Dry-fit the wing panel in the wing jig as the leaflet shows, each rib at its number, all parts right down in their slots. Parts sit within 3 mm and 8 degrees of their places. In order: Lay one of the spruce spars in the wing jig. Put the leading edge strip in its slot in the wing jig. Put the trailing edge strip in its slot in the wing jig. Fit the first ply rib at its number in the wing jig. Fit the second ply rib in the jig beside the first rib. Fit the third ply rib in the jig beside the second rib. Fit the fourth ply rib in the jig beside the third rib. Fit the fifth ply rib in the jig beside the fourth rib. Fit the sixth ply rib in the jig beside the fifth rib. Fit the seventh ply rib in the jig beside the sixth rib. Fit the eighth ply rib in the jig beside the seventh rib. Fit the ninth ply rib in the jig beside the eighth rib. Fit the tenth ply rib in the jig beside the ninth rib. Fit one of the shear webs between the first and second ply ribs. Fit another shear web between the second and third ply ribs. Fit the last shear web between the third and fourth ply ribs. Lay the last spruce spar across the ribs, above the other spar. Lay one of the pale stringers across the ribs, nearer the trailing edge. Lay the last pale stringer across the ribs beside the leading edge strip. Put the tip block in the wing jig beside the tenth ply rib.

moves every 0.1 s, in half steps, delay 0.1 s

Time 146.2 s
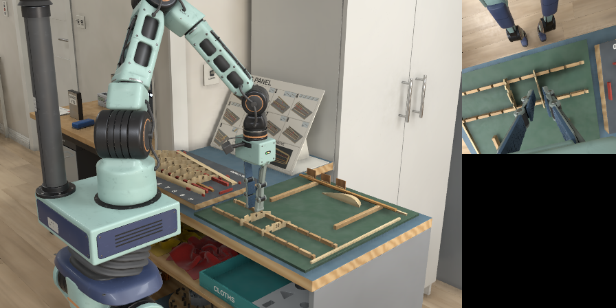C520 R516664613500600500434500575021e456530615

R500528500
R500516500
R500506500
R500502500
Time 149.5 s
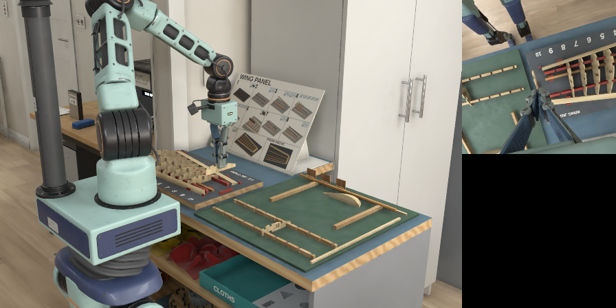C520 R489648659500600500434500575002e425534618

R465540559e488534532
R482556531
R494548513
R501530503
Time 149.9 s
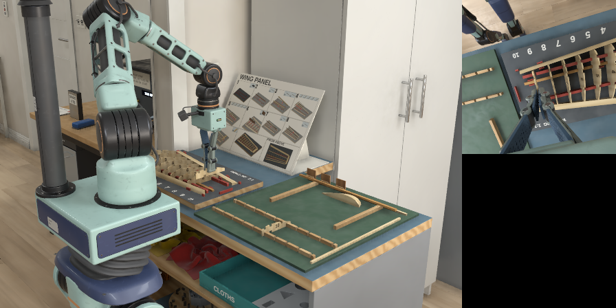C520 R483659668500600500434500575002e424541624

R501514498
hold
hold
hold
hold
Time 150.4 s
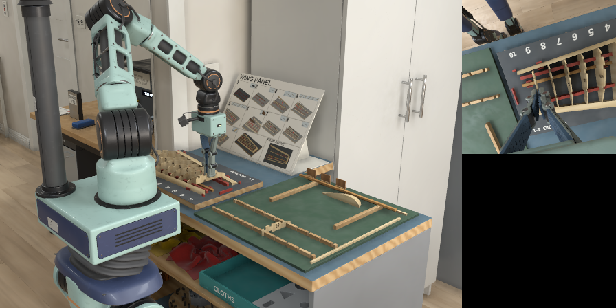C520 R483660668500600501434499575002e424541625

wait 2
R500510500
R500518500
R500518500
R500516500
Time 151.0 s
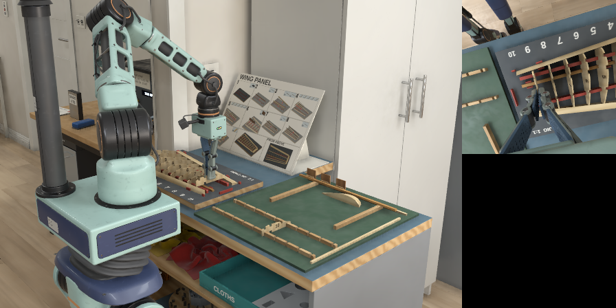C520 R483663668500600500434500575002e425542626

R500514500
R500510500
R500506500
hold
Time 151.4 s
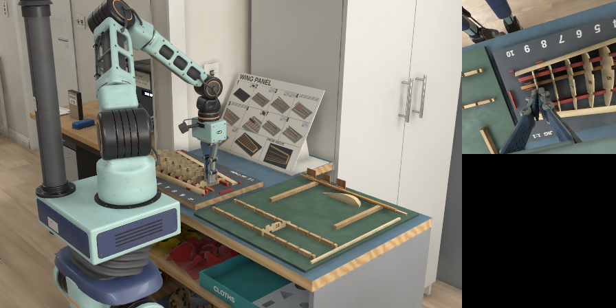C520 R483665668500600501434499575002e425543627

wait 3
R500500500500500500514
R500500500500500500506
hold
hold
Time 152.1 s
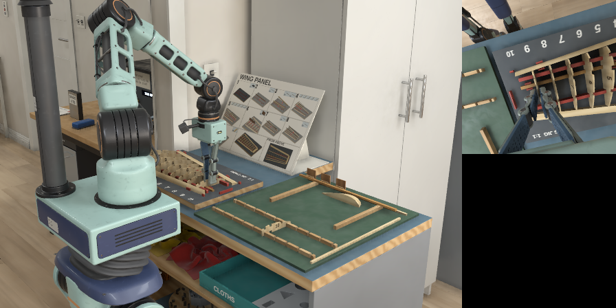C520 R483665668500600501434500575012e425543627

hold
hold
R500490500
R500476500
R500454500e489482482
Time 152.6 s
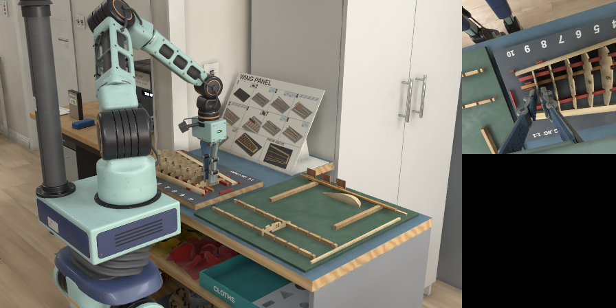C520 R483662668500600501434499575012e425542626

R502440495e489476475
R521444468e502466470
R542458436500500500509e518460469
R551476420e529464474
